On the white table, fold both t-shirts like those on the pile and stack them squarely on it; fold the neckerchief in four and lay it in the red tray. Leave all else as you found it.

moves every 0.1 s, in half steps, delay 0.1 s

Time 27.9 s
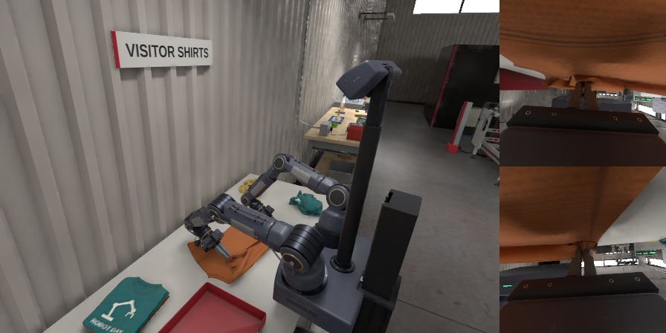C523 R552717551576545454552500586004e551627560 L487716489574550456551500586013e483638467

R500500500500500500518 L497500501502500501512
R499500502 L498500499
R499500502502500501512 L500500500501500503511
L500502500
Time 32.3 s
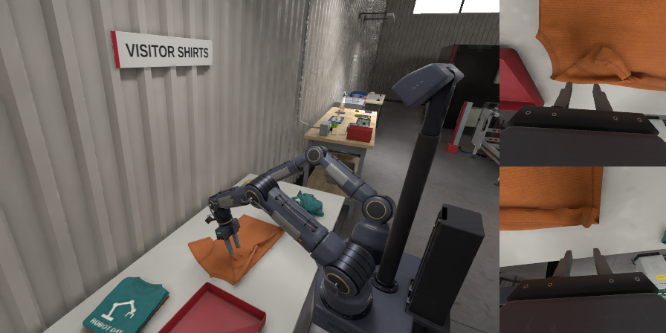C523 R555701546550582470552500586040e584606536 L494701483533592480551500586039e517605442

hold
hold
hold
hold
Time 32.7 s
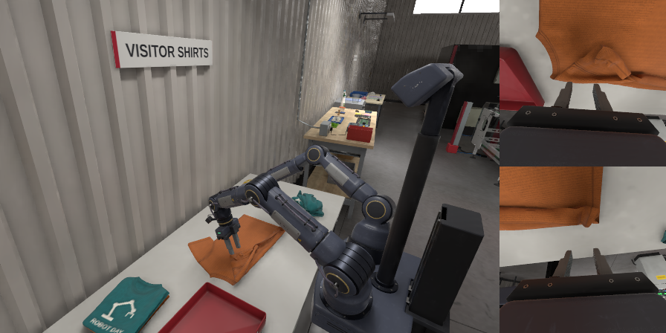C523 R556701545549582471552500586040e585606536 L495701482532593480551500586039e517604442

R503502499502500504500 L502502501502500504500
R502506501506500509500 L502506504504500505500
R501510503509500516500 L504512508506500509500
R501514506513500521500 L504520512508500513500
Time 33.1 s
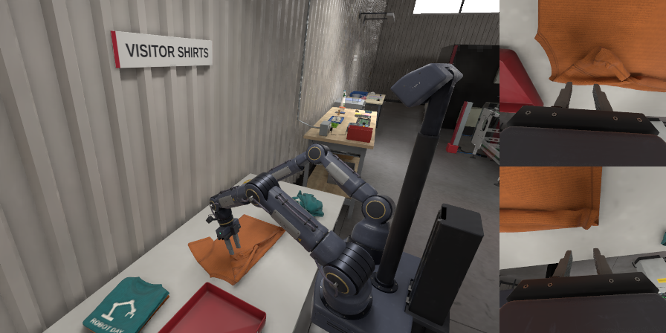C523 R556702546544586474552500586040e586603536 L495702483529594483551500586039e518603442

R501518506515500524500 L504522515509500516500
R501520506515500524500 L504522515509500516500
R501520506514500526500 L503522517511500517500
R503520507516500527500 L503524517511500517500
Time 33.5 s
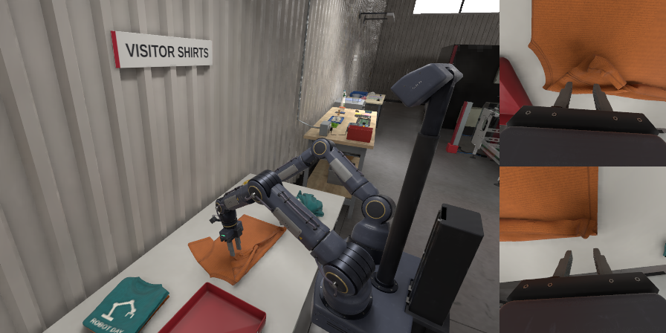C523 R556707547528595483552500586040e592596536 L495708487518598489551500586039e520601443

R502518508517500525500 L504524515511500517500
R500518507517500525500 L504524515511500517500
R499518504515500524500 L503522514511500517500
R502518504513500523500 L504520515509500516504
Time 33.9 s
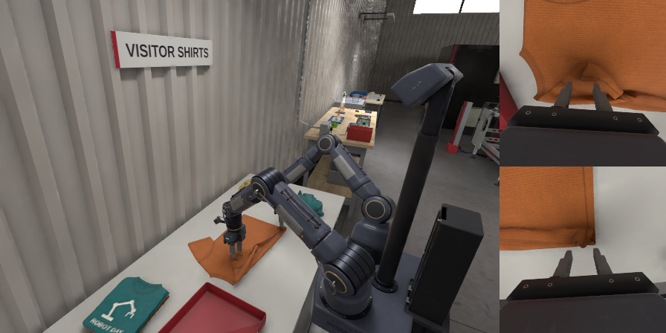C523 R556711549510599495552499586040e596592536 L496713491506600496551500586039e523599446

R502512504509500518500 L502516511507500512500
R502508501507500512500 L501510506504500508500
R500502500 L502504501
R501498498501500503500
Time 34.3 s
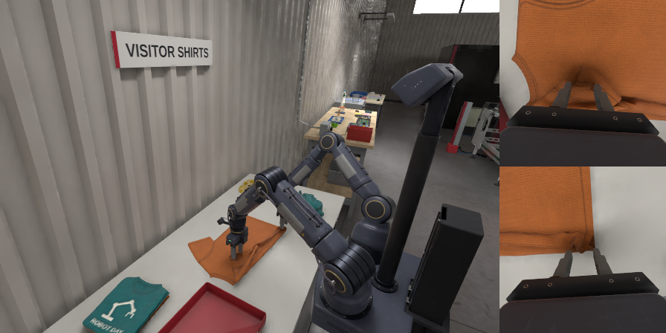C523 R556714550501600500552500586040e598590536 L496716493500600500551500586043e525599447

R501498498
hold
hold
hold
R492500497 L501502498
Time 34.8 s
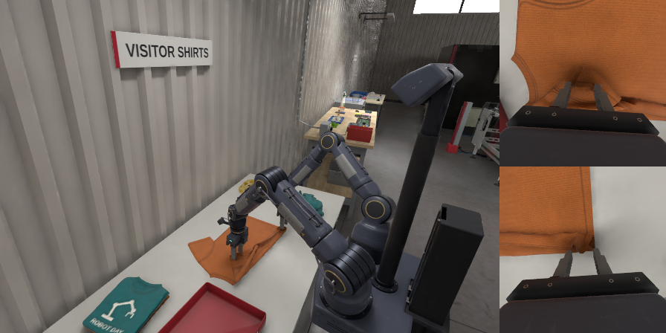C523 R556714550500600500552500586040e598590536 L496716493500600500551500586043e525599447

R486504496501500498510 L501506498
R487508494 L501510498
R493510496 L499512497
R497510498 L500514500502502501500
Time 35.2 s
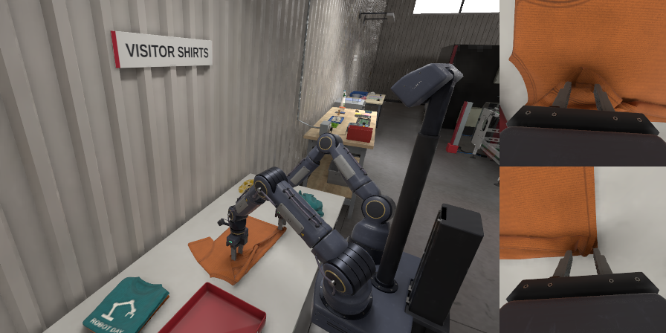C523 R554715549501600500552500586044e596592535 L496718493500600500551500586043e525601448

R499512497 L500512500
R501516498 L501510498
R501516498500500500494 L501508498501500498494
R501510498
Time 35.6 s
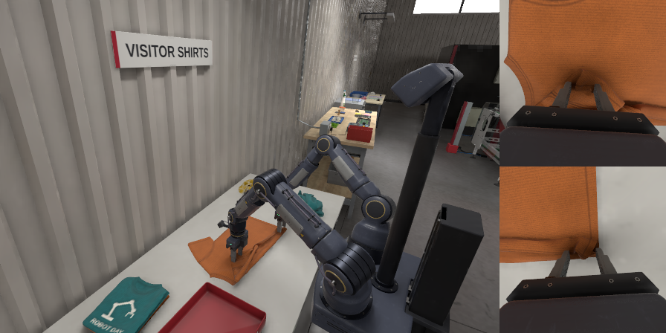C523 R553719549501600500552500586050e594594536 L496720493500600500552500585043e524603448

R501502498502500501490 L503500502500500500490
R501498498502500501490 L505498503500500500494
R501496498500500500490 L505498503500500500490
R501498498
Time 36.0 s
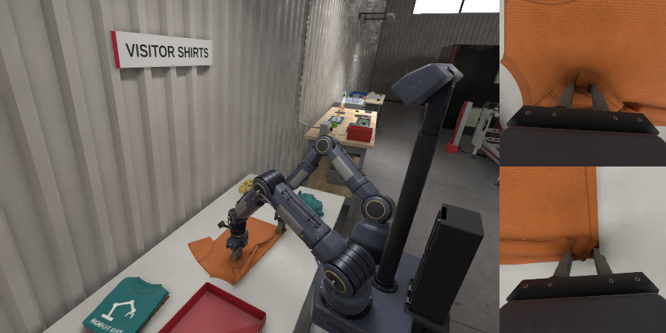C523 R553719549500600500552500586040e594594536 L497721494500600500552499585023e524603449

R501498498500500500490 L503498502500500500495
L503498502
R499498497500500500490 L505498503500500500493
L503498502
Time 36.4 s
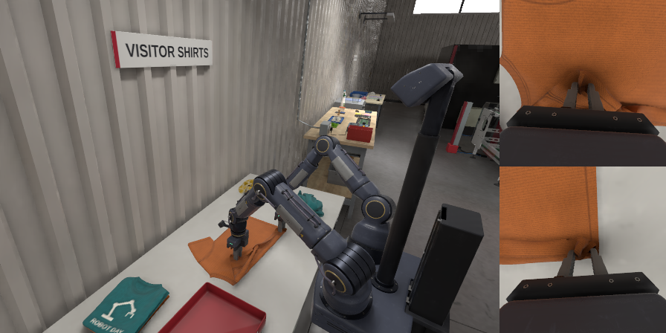C523 R553719549500600500552500586020e594594536 L497720494500600500552500585012e525603449

R501498498500500500492 L503500502500500500496
L503500502
R501498498500500500496 L503498502500500500495
L503498502
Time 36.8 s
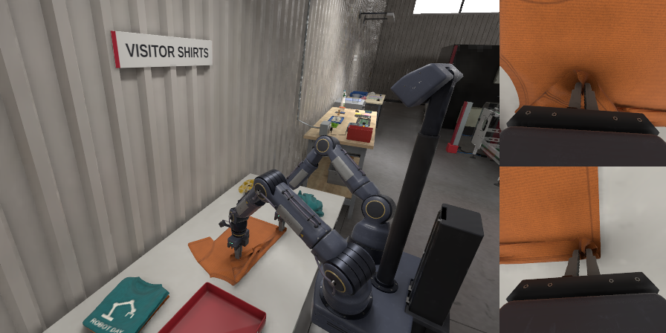C523 R553719549501600500552500586007e594594536 L498720495500600500552500585003e525603450

L503500502
hold
hold
R501500498500500500495 L501498498
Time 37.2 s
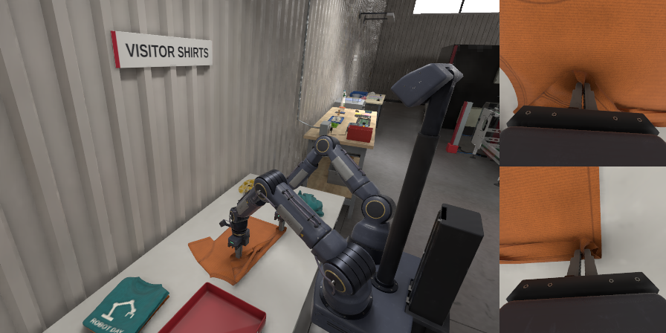C523 R553719549501600500552500586007e594594536 L498721496500600500552500585003e525604450

hold
hold
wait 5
R501496498 L502494497
R502494497 L502488497
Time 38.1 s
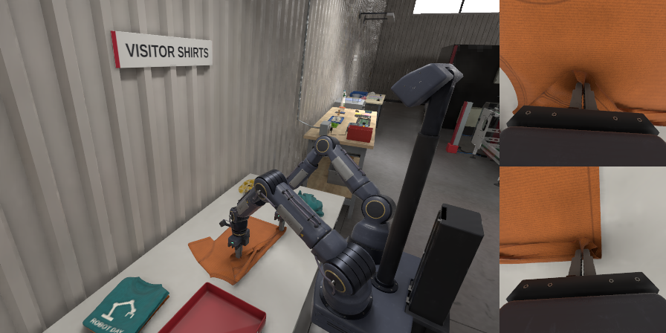C523 R553719549501600500552500586003e594594536 L498720496501600500552500585003e525603450

R502492497 L505480496499500497500
R504490498 L509474494
R505488496 L511468491498498496500
R508488496 L515464488496498495500
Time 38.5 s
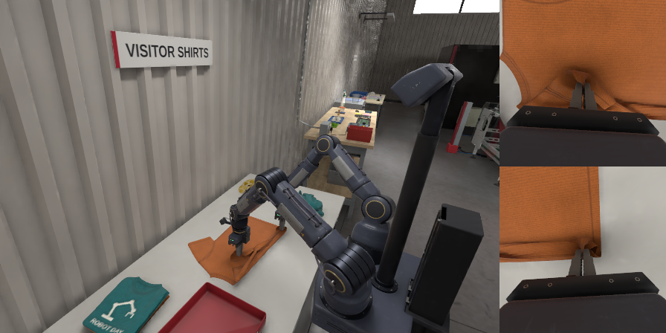C523 R554717549501600500552500586003e595593536 L500715495502600499552500586003e526600449

R508486496499498497500 L519460486496500495500
R509484497 L525456483496500495500
R511484495 L532456478497500493500
R514486493 L537456474496500492500
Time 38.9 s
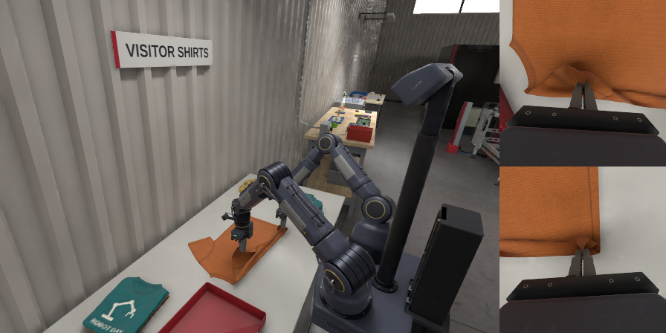C523 R556715548502600499551500586003e597591535 L505707492506600497551500586003e528593445

R517486492 L540460472496498492500
R516488494498500499500 L542466470497498493500
R517490492 L545470468497500493500
R518490491499498497500 L548474467496500492500
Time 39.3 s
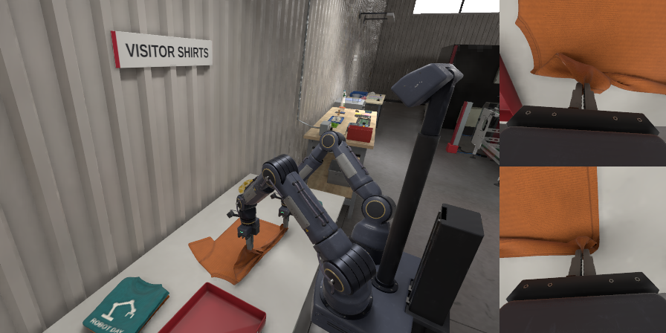C523 R559712547502600499551500586003e599588535 L513699486511599494551499586003e531585440

R522490493 L553476463496500492500
R523492491 L554480462494498494500
R523496491498500499500 L554486462494498494500
R523496491 L557492461496500492500
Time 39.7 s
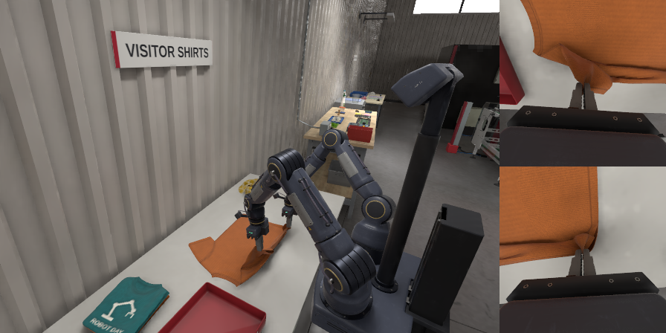C523 R564711546503600498550500587003e601586534 L525695478516598491550500587003e535578436

R520498492 L556498463497500493500
R521498490501500498500 L555502460497498493500
R523500491499498497500 L554506462496498492500
R522502493 L553512463496500492500
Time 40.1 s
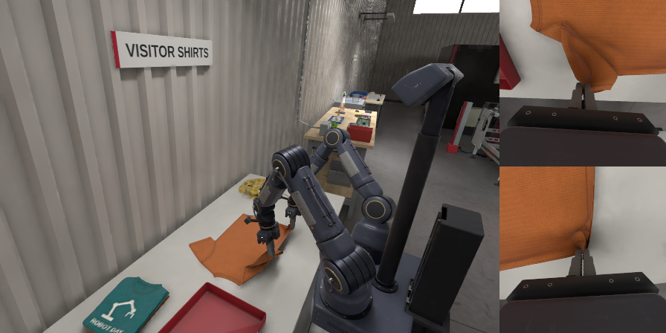C523 R568711544505600498550500587003e603584534 L536696470521597489550500587003e537575433

R522506493 L553518463497500493500
R520506492 L552522462497500493500
R518506491499500497500 L547524466497498493500
R516508494 L544528469494498494500
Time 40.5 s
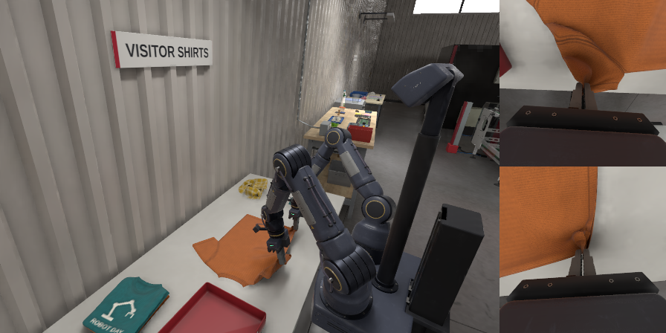C523 R572712543505600497549500587003e603584534 L547700463526596486549499587003e537575434

R516510494 L540534472494500494500
R516512494 L537538474497500493500
R513512494 L533540476497498493500
R511512495499498497500 L529540478497498493500
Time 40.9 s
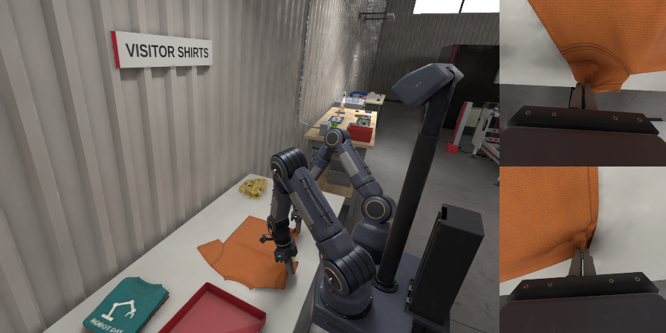C523 R575715542506600497549500587003e603585535 L555709458530594484548500587003e535581439

R509510497 L521538483496500495500
R507510497 L516534487496500495500
R504508498 L511528491498500496500
R504506498500500500500 L508524491499500497500
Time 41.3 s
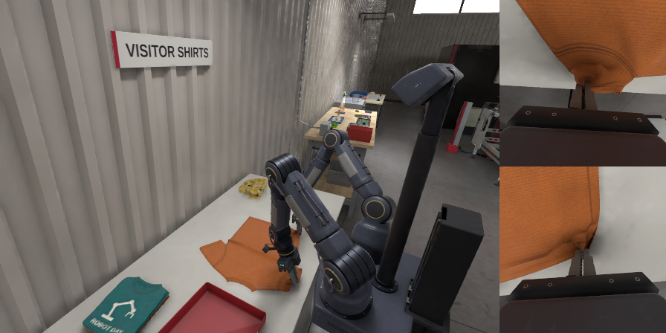C523 R576718541507600496548500588003e602587535 L559716456534592481548500588003e532587444

R504504498 L506518494499500497500
R501504498 L503514495
R501502498 L502508497498500499500
hold
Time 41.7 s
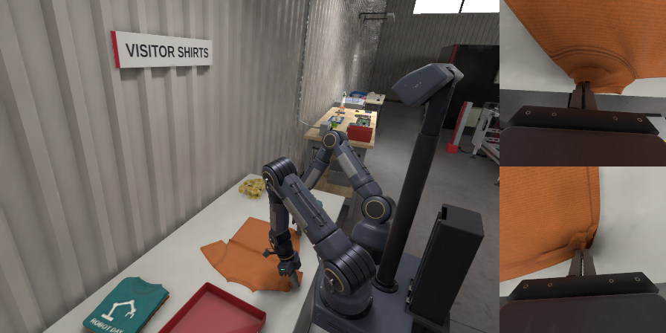C523 R576719541507600496548500588003e601588536 L559720455535592481548500588003e531591446

hold
hold
R501498498500500500510 L499498494500500500510
R501498498500500500515 L497498493500500500515
L496500492
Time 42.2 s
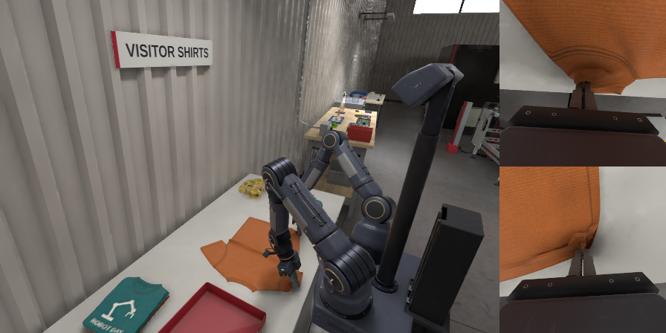C523 R577719541507600496548500588003e601588536 L559719455535592481548500588003e530590445

R500498500500500500524 L496500492500500500522
hold
R501498498500500500514 L499498494500500500509
L499498494
